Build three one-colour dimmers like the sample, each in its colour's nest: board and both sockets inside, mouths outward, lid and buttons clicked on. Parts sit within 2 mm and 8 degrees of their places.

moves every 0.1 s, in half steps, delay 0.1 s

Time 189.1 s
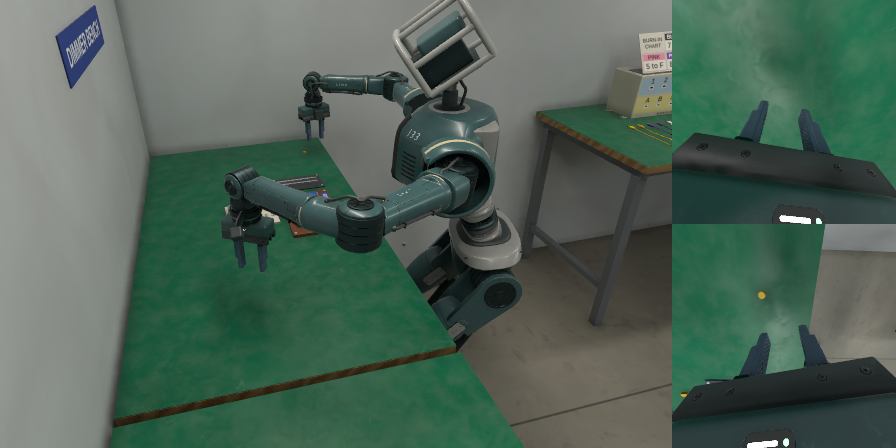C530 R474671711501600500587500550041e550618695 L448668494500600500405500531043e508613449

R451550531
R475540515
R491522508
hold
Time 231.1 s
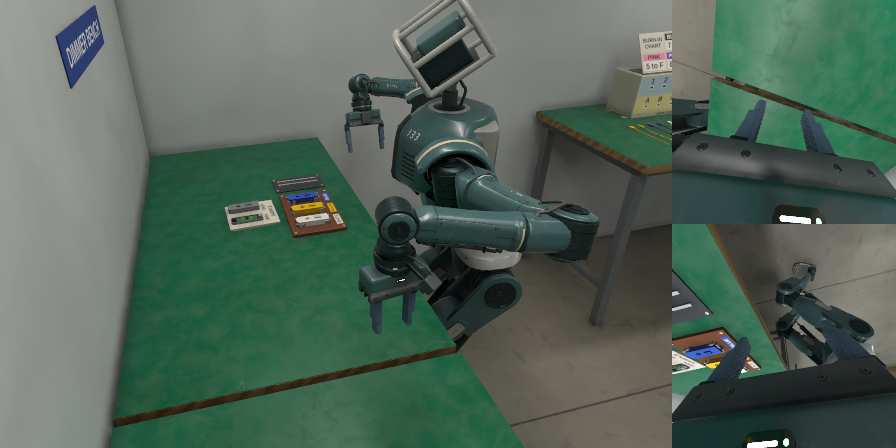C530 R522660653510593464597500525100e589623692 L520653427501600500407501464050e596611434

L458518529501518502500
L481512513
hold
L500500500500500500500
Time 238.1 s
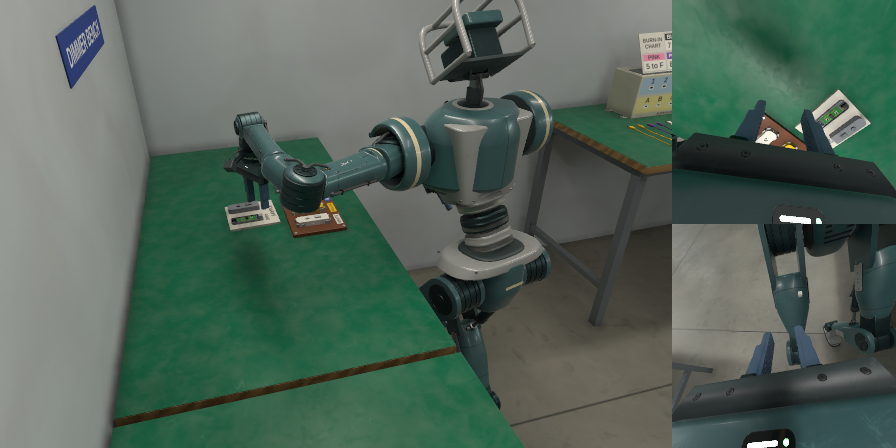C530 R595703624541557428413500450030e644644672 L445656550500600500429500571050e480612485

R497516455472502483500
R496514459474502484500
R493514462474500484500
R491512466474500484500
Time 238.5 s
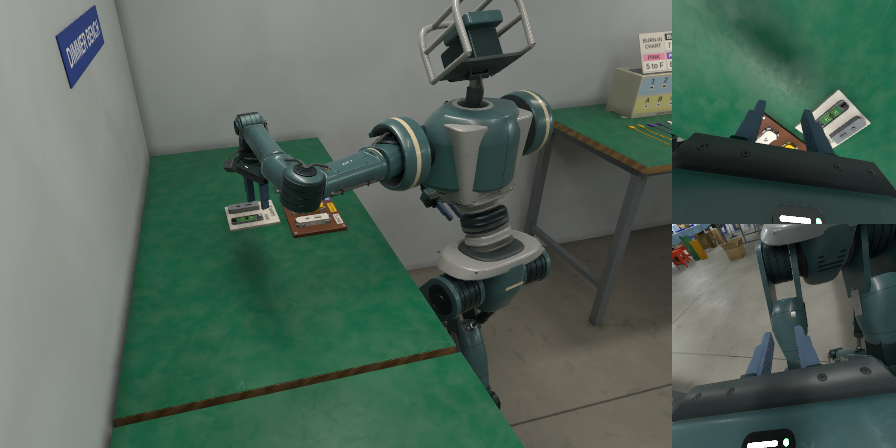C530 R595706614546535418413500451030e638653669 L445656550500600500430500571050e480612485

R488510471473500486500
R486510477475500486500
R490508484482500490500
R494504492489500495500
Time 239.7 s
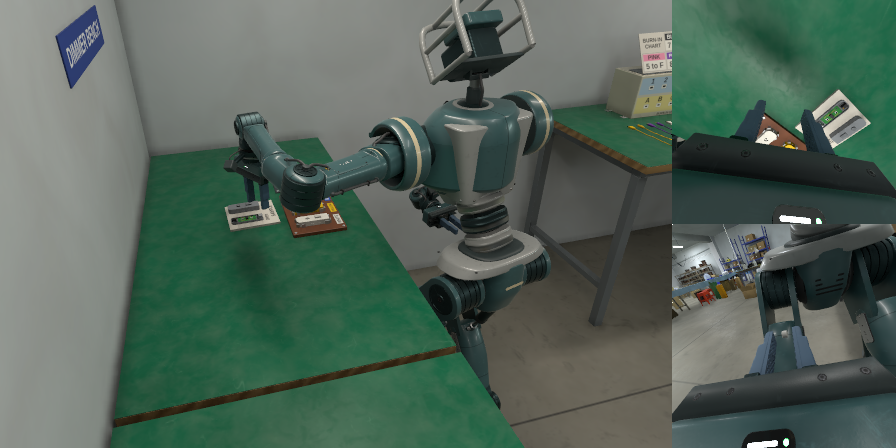C530 R597710601549509413413500451024e632665661 L445656550500600500429500571050e480612485

hold
hold
hold
R503506497500500500494
R507508492
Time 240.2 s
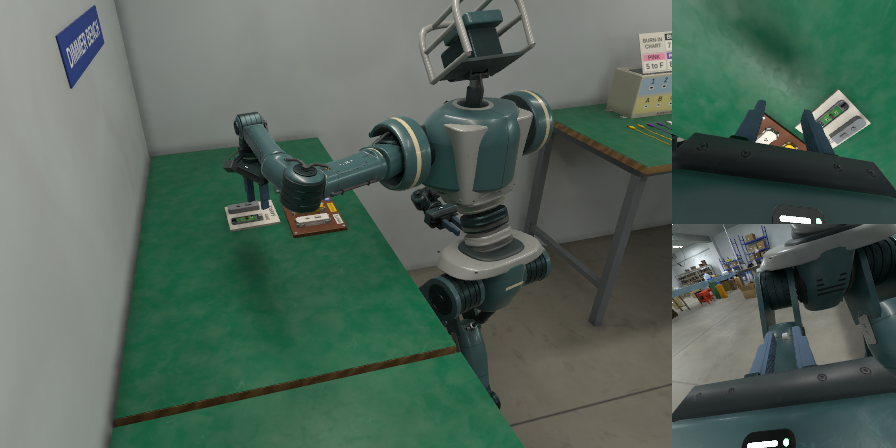C530 R598710600549509413413500451024e633665662 L445656550500600500429500571050e480612485

R508506486
R508502486
R508500488
R505500491
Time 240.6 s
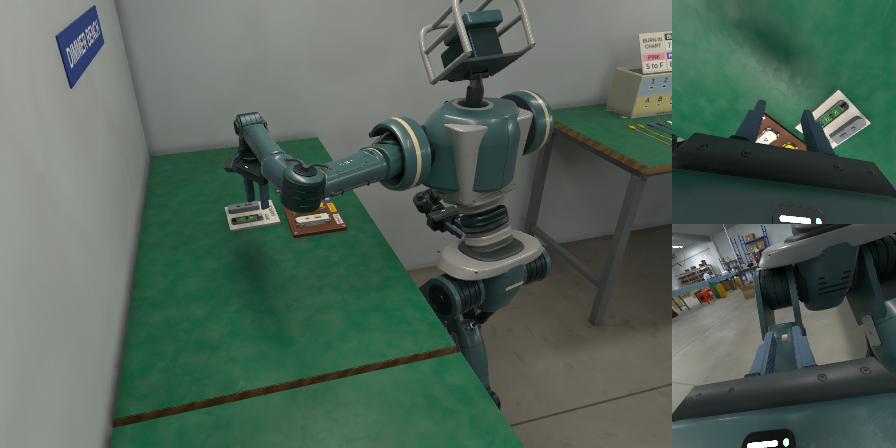C530 R599712598549509413413500451022e634666661 L445656550500600500429500571050e480612485

R502500494
R501500498
hold
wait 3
R500500500498500499490
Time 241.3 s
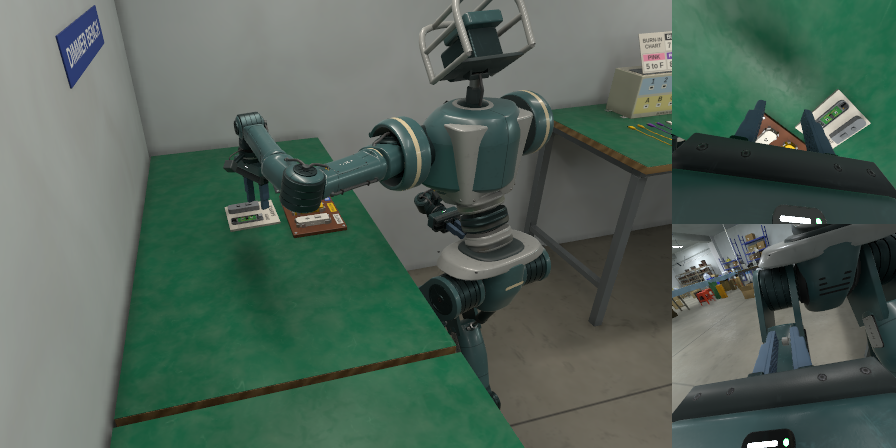C530 R600712597549509413413500451018e635666661 L445656550500600500429500571050e480612485

hold
R500500500500500500500
hold
hold
R500500500500500500497
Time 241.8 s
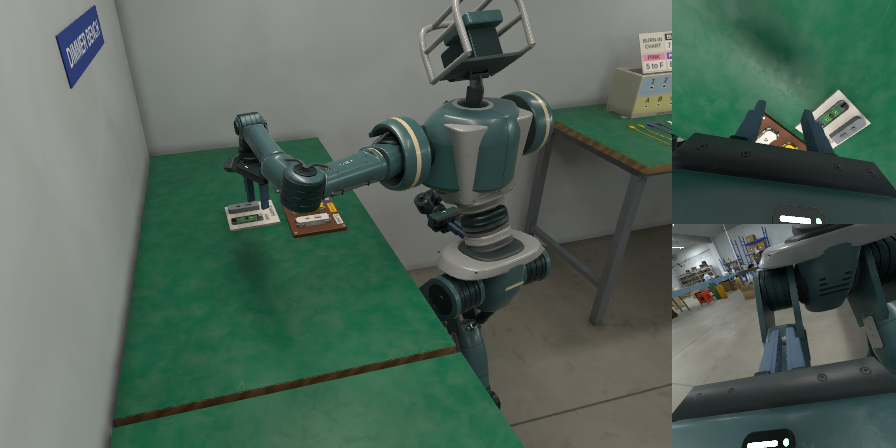C530 R600712597549509413413500451008e635666660 L445656550500600500429500571050e480612485

hold
hold
R498500501
R496500505
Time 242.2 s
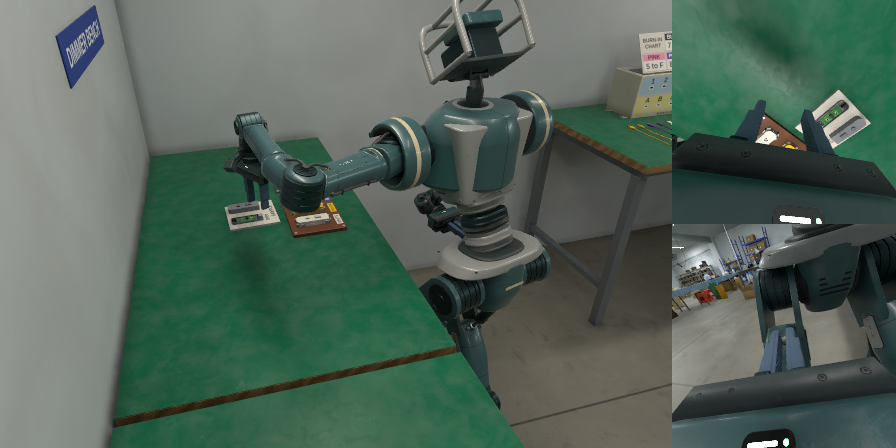C530 R600712597549509413413500451008e635666660 L445656550500600500429500571050e480612485

R496500507
R496500507
R496500507
R496500507
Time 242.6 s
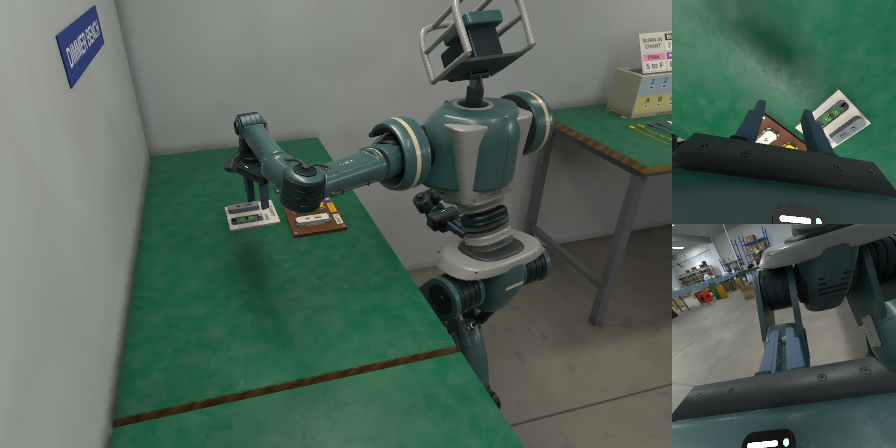C530 R599712598549509413413500451008e634666661 L445656550500600500429500571050e480612485

hold
R499500502
hold
hold
R500500500500500500508
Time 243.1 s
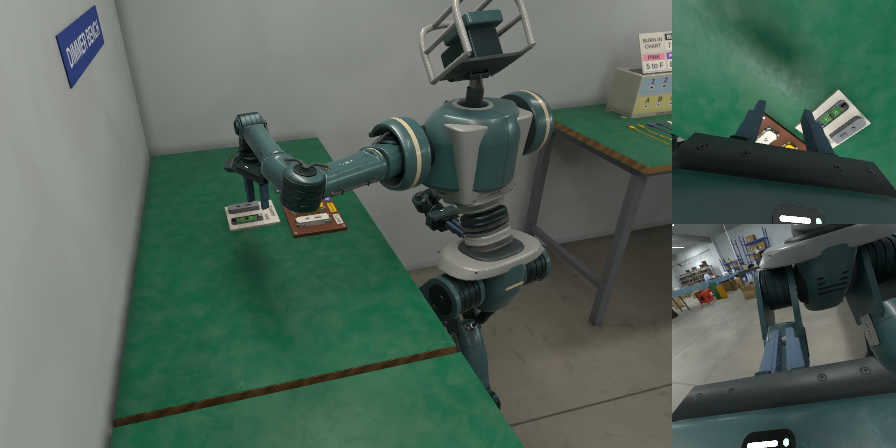C530 R598712599549509413413500451008e633666661 L445656550500600500429500571050e480612485

hold
hold
hold
R501500498
R503500497
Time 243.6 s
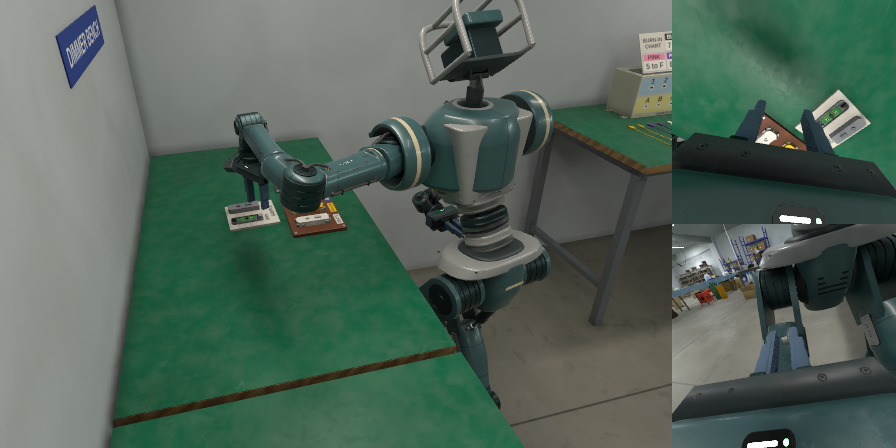C530 R598712599549509413413500451016e633666661 L445656550500600500429500571050e480612485

R504500495
R504500495
hold
R501500498
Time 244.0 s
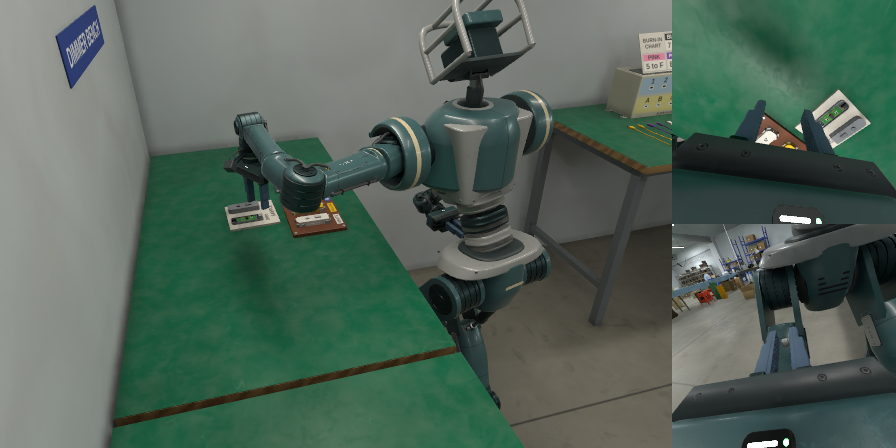C530 R599712598549509413413500451016e634666661 L445656550500600500429500571050e480612485

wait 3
R502500499
R503500497500500500497
hold
R500500500500500500497
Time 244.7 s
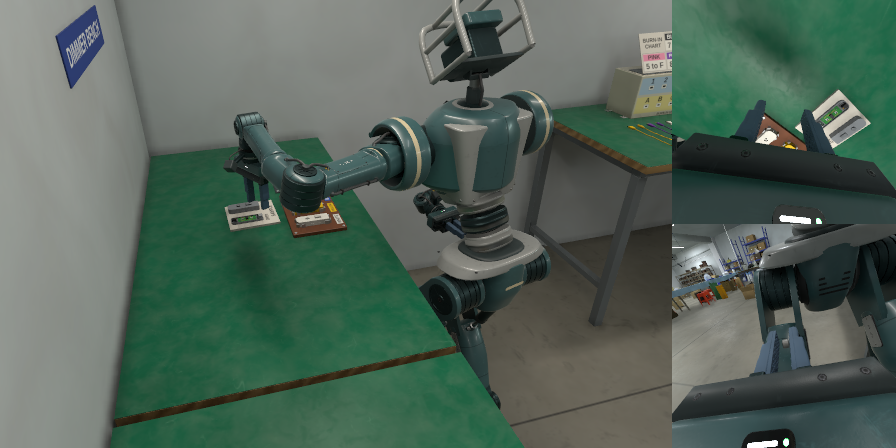C530 R599712597549509413413500451014e634666660 L445656550500600500429500571050e480612485

R500500500500500500497
R500500500500500500497
hold
R500500500500500500497
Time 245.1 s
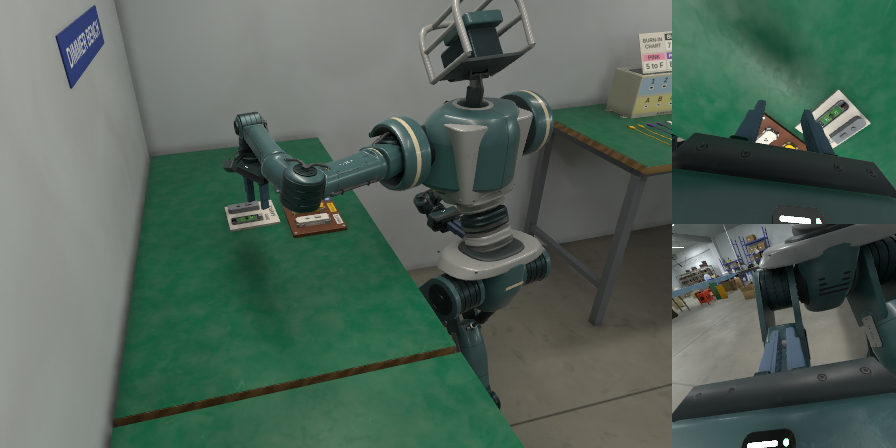C530 R600712597549509413413500451008e634666660 L445656550500600500429500571050e480612485

hold
hold
R499498502
R499494502
R497492503
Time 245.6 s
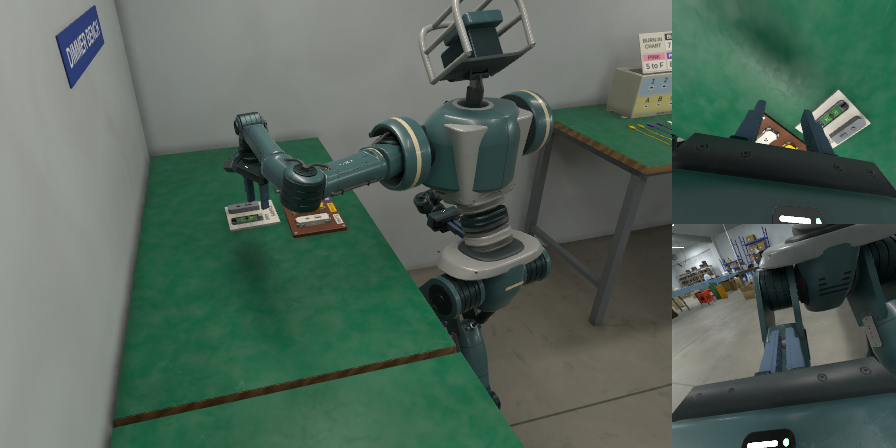C530 R600711597549509413413500451007e634666661 L445656550500600500429500571050e480612485

R496494505
hold
R499498502
hold
